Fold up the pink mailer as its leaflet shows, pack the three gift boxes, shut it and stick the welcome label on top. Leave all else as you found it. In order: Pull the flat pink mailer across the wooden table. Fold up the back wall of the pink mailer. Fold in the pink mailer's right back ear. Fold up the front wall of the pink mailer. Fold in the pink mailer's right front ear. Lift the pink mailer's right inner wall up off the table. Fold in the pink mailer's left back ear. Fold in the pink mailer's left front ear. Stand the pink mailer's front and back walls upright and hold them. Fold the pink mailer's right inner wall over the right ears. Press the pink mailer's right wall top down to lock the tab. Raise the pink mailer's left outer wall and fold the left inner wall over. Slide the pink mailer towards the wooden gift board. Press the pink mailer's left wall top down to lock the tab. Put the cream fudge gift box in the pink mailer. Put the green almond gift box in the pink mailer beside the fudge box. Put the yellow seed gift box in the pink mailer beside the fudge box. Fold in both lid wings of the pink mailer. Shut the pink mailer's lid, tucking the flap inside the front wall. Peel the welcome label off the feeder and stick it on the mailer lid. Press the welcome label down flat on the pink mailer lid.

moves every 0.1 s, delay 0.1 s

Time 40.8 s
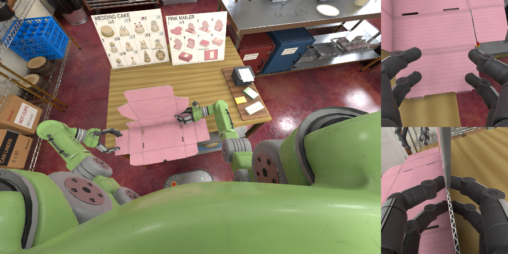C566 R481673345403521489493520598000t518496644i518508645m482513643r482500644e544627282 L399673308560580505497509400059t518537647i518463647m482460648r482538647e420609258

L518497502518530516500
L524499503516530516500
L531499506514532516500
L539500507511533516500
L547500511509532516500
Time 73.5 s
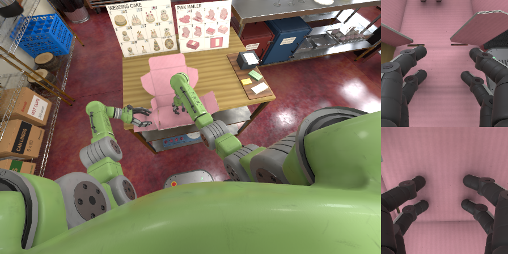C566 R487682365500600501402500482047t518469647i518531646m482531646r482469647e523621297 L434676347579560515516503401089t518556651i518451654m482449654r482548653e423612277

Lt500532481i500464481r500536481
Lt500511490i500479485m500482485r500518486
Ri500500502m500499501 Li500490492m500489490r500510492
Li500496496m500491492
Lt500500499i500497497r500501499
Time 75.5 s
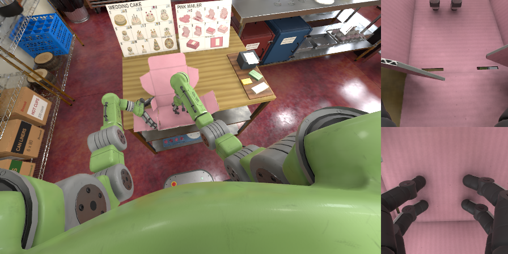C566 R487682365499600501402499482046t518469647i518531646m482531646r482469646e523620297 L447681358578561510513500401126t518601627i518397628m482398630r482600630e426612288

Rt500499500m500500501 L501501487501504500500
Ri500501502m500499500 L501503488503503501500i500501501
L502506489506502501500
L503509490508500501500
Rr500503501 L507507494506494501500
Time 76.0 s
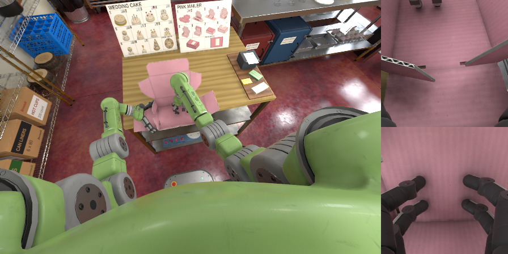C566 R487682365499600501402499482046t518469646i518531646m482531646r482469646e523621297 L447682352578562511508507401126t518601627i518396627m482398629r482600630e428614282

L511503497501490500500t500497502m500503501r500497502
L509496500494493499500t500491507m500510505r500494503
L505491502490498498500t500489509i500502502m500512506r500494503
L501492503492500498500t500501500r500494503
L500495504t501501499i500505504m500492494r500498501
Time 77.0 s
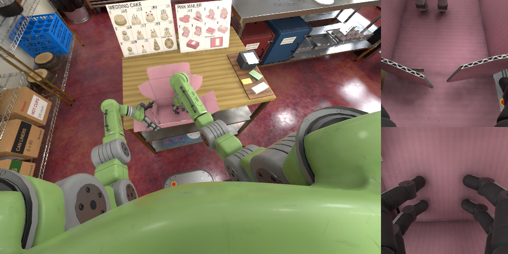C566 R487682365499600501402500482047t518469646i518531646m482531646r482469646e523621297 L448680352578561515519500402126t518590635i518403632m482409636r482583640e430615277

Lt500493505i500509506m500508504r500493504
Lt500489507i500514507m500510504r500491505
Lt500491506i500511506m500505502r500495503
Lt500494503i500506503m500500499r500499501
Lt500497502i500502501m500496498r500503499
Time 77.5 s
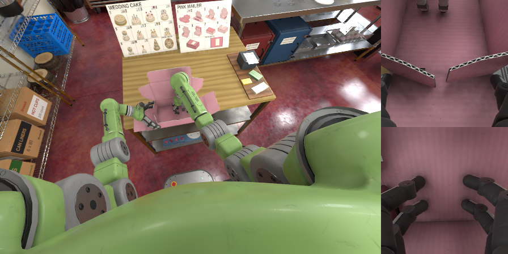C565 R487682365499600501402500482047t518469646i518531646m482531646r482469646e523621297 L448679352578561514518500402126t518585640i518410636m482420642r482574645e429615278

R503507497 L502501501t500499501m500494497r500505498
R503494496 Li500502501m500495497r500505498
R505475496500500500500t500495500i500507502m500505500r500497501 Lt500499501i500501501m500496498r500505498
R510450498504500501500t500492500i500509500m500508500r500491500
R518438497506501503500i500506498 Li500501501m500498499r500503499
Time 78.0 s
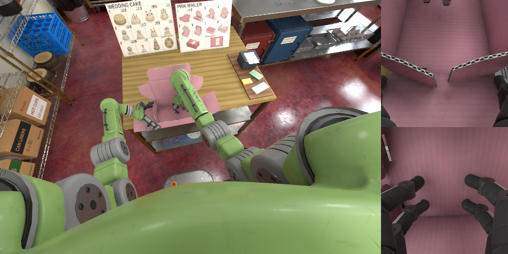C566 R489675363500600501402500482054t518466646i518535648m482533646r482469647e524620294 L448679352578561514518499402126t518588638i518408635m482413638r482579643e430615276

R526435497506503505500i500502498r500494499 Lr500503499
R534440499503505508500 Lm500499499
R544451501499508512500
R555463502496510517500e531487499 Lm500499500
R564478502493513521500e536491497 Lm500499500
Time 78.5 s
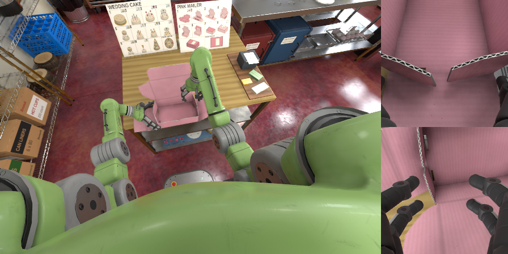C566 R505645363485599508401485492062t518461646i518539646m482539646r482461647e533612290 L448679352578561514518500402126t518587639i518407634m482412637r482582642e430615277

R570491501494515524500e522493499 Le501511498
R571503500497515525500
R567514499500514526500
R561526497503511526500
R552541494504507524500
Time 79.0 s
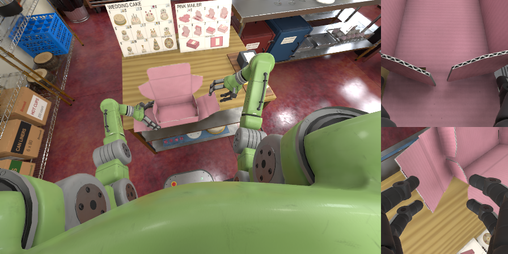C566 R536644364448585510416447515062t518461646i518539646m482539646r482461647e552612285 L448679352578562514518500402126t518587639i518407634m482411637r482582642e430617276

R541552492504502522500 Lr500501499
R530559491504498521500
R522564490504494520500
R506560489504491518500
R477547489503488514500
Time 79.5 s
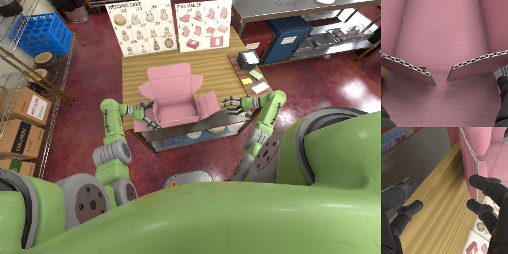C566 R555671360418554516447416512062t518461646i518539646m482539646r482461647e566622286 L448679352577562514518500402126t518587639i518407634m482411637r482583641e430617276

R459524491502487509500
R461492495501491503500
R469469497500495499500
R469462497500497499500
R466466501500496500500
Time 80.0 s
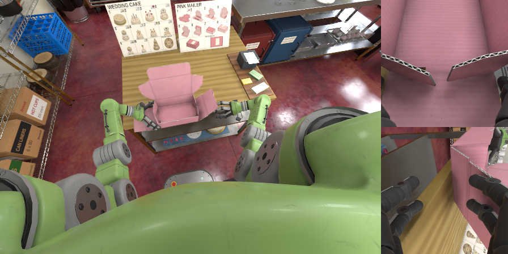C566 R539675356409541502459409501062t518461646i518539646m482539646r482461647e564623291 L448679352578562514518500402126t518587639i518406634m482411637r482583641e430617275

R463472509500493500500
R462479516500490500500
R461485521500487499500
R462490519500488498500
R465492508501494496500
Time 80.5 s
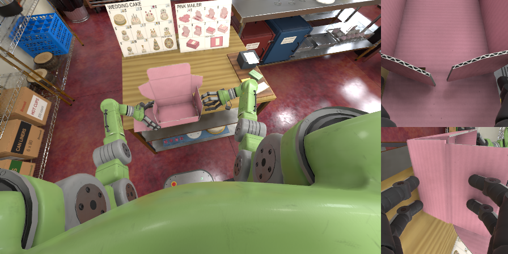C566 R519663363410542486458409494062t518461646i518538646m482539646r482461647e557618297 L448680352577562514518500402126t518587639i518406634m482411637r482583641e430617276

R471496496501499494500
R478501492502501491500i500502501
R484508494503500488500
R488517497503500486500i500503501
R492519499503501487500
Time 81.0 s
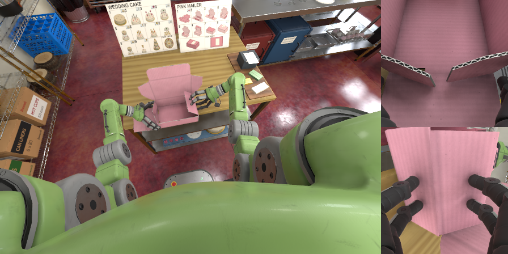C566 R507665364419556485445417489062t518461646i518539647m482539646r482461647e550619297 L448679352578561514518500402126t518587639i518406634m482411637r482583641e430617276

R497512499502501492500
hold
hold
Ri500498500
R500501499500500498500i500499500
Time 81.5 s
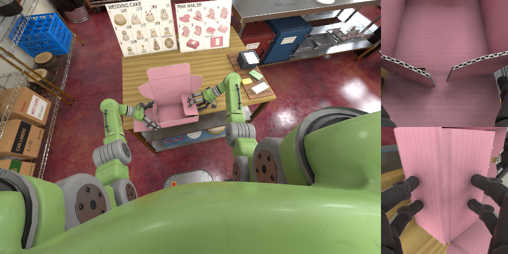C566 R505669363425564486437423488065t518461646i518541647m482540646r482461646e548620295 L448679352578561514518500402126t518587639i518406634m482411637r482583641e430617276

R499502500501499492500t500507499i500490499m500490499r500510499
R497504501503499486500
R495506500504500480500i500491499m500490499r500509499
R494507498505500477500t500504500
R494508498505500476500m500495500
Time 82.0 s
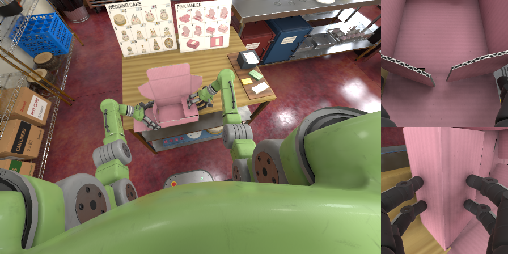C566 R504671364442581489421441485052t518467645i518534646m482533646r482468646e544620294 L448679352578561514519500402126t518587639i518406634m482411637r482583641e430617276

R495509498504500477500i500499500m500498500
R497510498504500479500m500500501
R498510498504500482500
R499509498503500485500i500499500m500499500
R501507498502500487500
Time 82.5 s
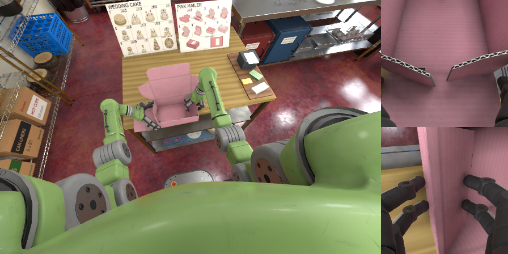C566 R504675364476597496405475481047t518469646i518532646m482531646r482471645e537620292 L448680352578561515519500402126t518587639i518406634m482411637r482583641e430617276

R502505499501500492500t500506499i500493499m500493499r500507499
R503503499
R504502499t500505500i500494500m500494500r500506500
R504502499t500503500i500495500m500494500r500506500
R504501499500500501500t500506500i500491499m500491499r500508499
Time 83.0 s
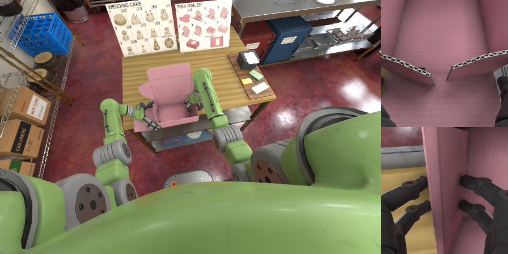C566 R505677364485599497403485481038t518474645i518527646m482527645r482475645e535620291 L448679352578561514518500402126t518587639i518406634m482411637r482583641e430617276

R504501499500500502500t500507499i500490498m500489498r500510498
R504500500499500502500t500508498i500489497m500488497r500511497
R504500500499500503500t500508498i500488497m500487497r500512497
R504499500499500505500t500508498i500489497m500487497r500513497
R504499500499500506500t500508498i500489497m500487496r500513497
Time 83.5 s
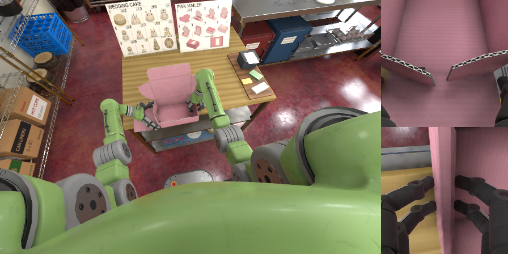C566 R506678364482598496404482481022t518481644i518519645m482519645r482482644e536621291 L448679352578561514518500402126t518587639i518406634m482411637r482583641e430617275

R504499500499500507500i500488496m500486495r500513496
R505499500498500509500t500508498i500486495m500484494r500514496
R504499500497500512500t500508497i500484494m500482493r500514495
R503500500497500513500t500508497i500483493m500481492r500515495
R502500500499500509500t500508497i500481492m500479491r500515495
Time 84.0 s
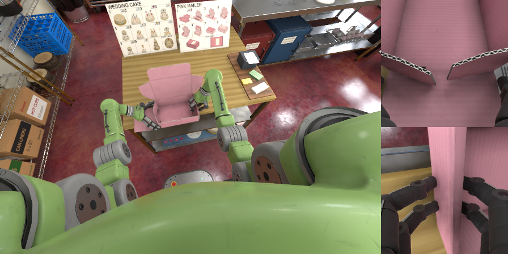C566 R508678364467594493407467482019t518485644i518519646m482519646r482485644e539621292 L448679352578562514518500402126t518587639i518407634m482411637r482583641e430617276

Rt500508497i500481491m500479490r500515494
Rt500508497i500482492m500480490r500516494
Rt500509497r500517493
Rt500509496m500484492r500517492
Rt500509496i500487494m500484492r500518491
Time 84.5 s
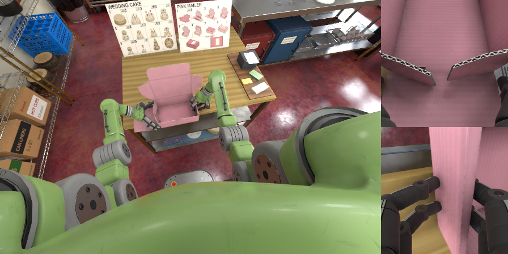C566 R508678364461592493410460483007t518488643i518511643m482511643r482489643e541621292 L448679352578561514518500402126t518587639i518407634m482411637r482583641e430617275

Rt500508497i500489495m500487494r500515493
Rt500503499i500496498m500495498r500506498
Rt500499500i500501500m500501500r500499500
Rt500498500
Rt500498500i500501500m500501500r500498500
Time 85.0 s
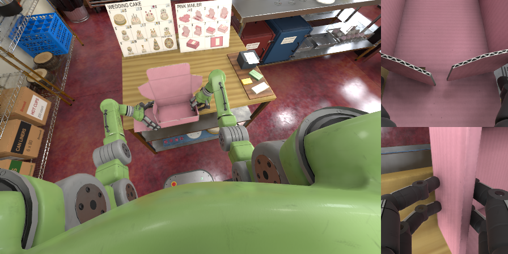C566 R508678364460592493410460482009t518487643i518512643m482513644r482488643e541621292 L448679352578561514518500402126t518587639i518407634m482411637r482583641e430617275

Rt500498500i500502500m500502500r500498500
Rt500497500i500504500m500504500r500497500
Ri500503500m500503500r500497500
Rr500497500
Ri500501500m500502500
R500498499500500499500t500496502i500506502m500506502r500495502
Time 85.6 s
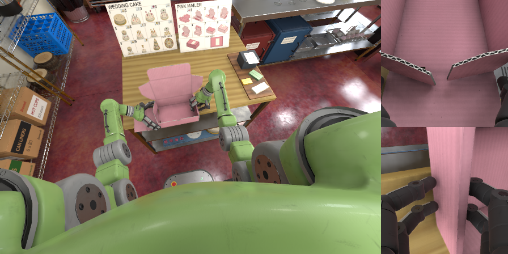C566 R508678364460591493410459482017t518483643i518516643m482516644r482483643e541621292 L448680352578561514518500402126t518587639i518407634m482411637r482583641e430617275

R500493499501500494500t500488503i500513503m500512503r500489503
R499486498502499488500t500483502i500518502m500517502r500483502
R498481498503499485500t500485501i500515501m500515501r500485501
R497478499503499485500i500510501
R498476499503499485500m500505500
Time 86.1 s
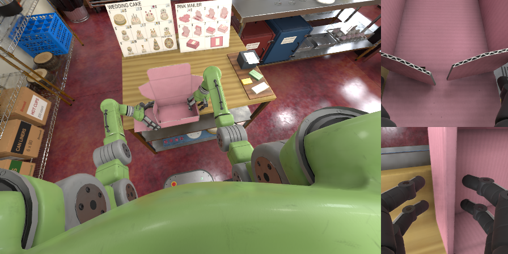C566 R508674364471596494406470481046t518468646i518530646m482530646r482470646e538619292 L448680352578562514518500402126t518587639i518407634m482411637r482583641e430617275

R497473498503500486500
R492473497502500488500
R485476496502500490500
R479488495501500494500
R477500494
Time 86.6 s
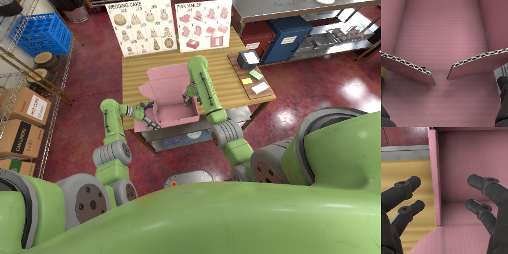C566 R504660364497600499402497480058t518463646i518537647m482537646r482463646e531612293 L448680352578562514518500402126t518587639i518407634m482411637r482583641e430617276

R485504495
hold
R500500499
hold
hold
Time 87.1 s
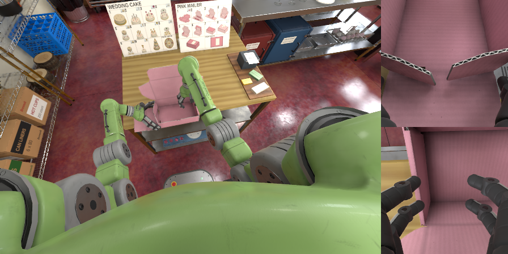C566 R498660362499600499402499480059t518463646i518537647m482537646r482463646e528612293 L448680352578562514518500402126t518587639i518407634m482411637r482583641e430617275

R502501499
R503503499
R503506499500501500500
R501510499
R500512499
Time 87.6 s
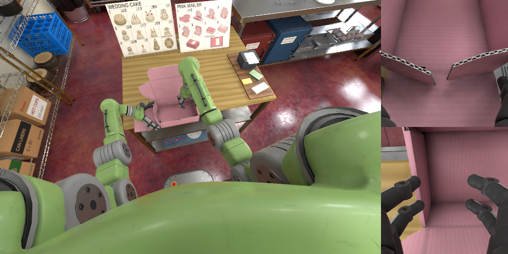C566 R498662362499600499402499480059t518463646i518537647m482537646r482463646e529612293 L448680352578561514518500402126t518587639i518407634m482411637r482583641e430617276

R500513498r500499501
R500518498
R501522498t500499501r500498502
R501522498 Lt500499500
R501522498r500498503
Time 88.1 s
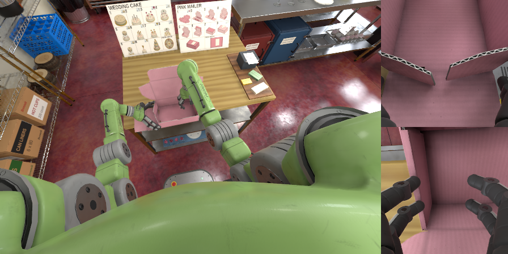C565 R498664364501600501402502481059t519463645i518537647m482537646r482463645e528614295 L448679353578561515518500402126t518586640i518407634m482411637r482583641e430617278

hold
Rt500499502r500497503
L500500502
Rt499499502r500497503 L491499500t500502499m500499499r500502499
R502519498t499500502r500497503 L481497498t500499501i500499499m500502502r500500501
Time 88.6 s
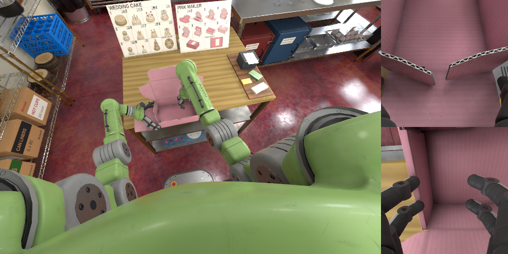C565 R498664365504600502402504482059t519462646i518537647m482537646r482463645e528614295 L448679353578561514518500402126t518585640i518407634m482411637r482583641e430617278

R502504498 L475494496t500493504m500508505r500494504
R502487498t499498502i500503500m500503500r500494503 L473492496t500488507m500512508r500488506
R497479498498499505500t500491501i500509500m500509500r500488502 L475491495504502500500t500490506m500512508r500487505
R491478496499499505500t500487499i500514500m500514500r500486499 L479490492509504500500t500492503m500511505r500489502
R485486493499500505500t501485499i500517500m500517500r500486498 L483491488512505501500t500494501m500513503r500490501
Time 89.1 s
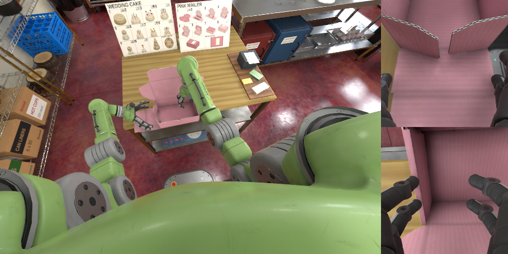C566 R498660362501600499402501481063t518460648i518539647m482539646r482459649e528611293 L437677349578561515518501402126t518577645i518406634m482419642r482576645e425615276

R482494493499500505500t500484499i500517500m500517500r500485498 L484492488512505501500m500512501r500488500
R480499494499500505500t500483499i500517499m500517500r500484499 L485493490512505500500m500511500r500488500
R480501496499500505500t500483499i500517499m500517500r500483499 L486494491512505500500t500498500m500512500r500489500
R481502496499500505500t500489500i500512500m500512500 L488495490512506501500t500497500m500512500r500488500
R481502495499500505500i500507500 L489494489512505502500t500494500m500512500r500488500
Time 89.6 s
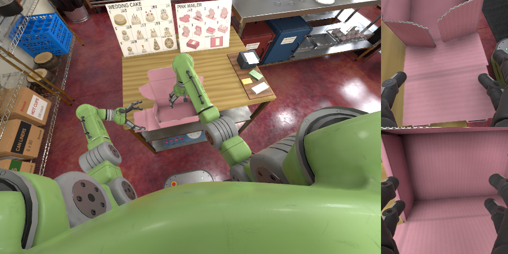C566 R488656360492600498402492481120t518431647i518567647m482568647r482432647e526609294 L426672345579557521509524403126t518569647i518406634m482440647r482555647e422615272

R481502494499500505500t500499500 L490494487512505502500t500491500m500512500r500488500
R481502494500500505500 L492495486512505501500t500492500m500512500r500495500
R481503494500500505500 L493495486512504501500t500493500m500505500r500495500
R481503495499500505500 L494496486512504502500t500494500m500505500
R481503495499500504500 L494497486512504502500t500494500m500504500r500497500
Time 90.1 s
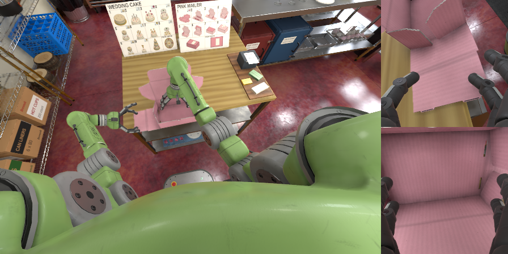C566 R476658358484599496403483481126t518426647i518574647m482574647r482426646e524609293 L420670339580554527499546411126t518557647i518406634m482457647r482542647e421617266

R481504495499499504500 L494498487511504502500t500494500
R481503495500500504500 L494499488511505502500t500494500
R481503495500500504500 L494500488512505502500t500495500
R481503495500500503500 L493501489512504503500t500495500
R482504495499500502500 L493502491512504503500t500496500
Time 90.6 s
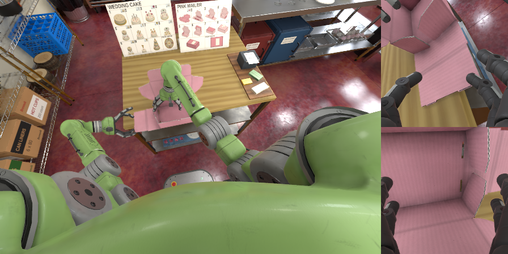C566 R466660356478597495405477481126t518426647i518574647m482574647r482426646e521610294 L417669333580551531491562422126t518548647i518406634m482461647r482539647e422619261

R483506495 L492503492512505503500t500497500
R484509495500500501500 L491504492512504503500t500497500
R488514496 L491504493511504504500
R493517497 L491505493511504504500t500498500
R497519498 L491505494512504504500
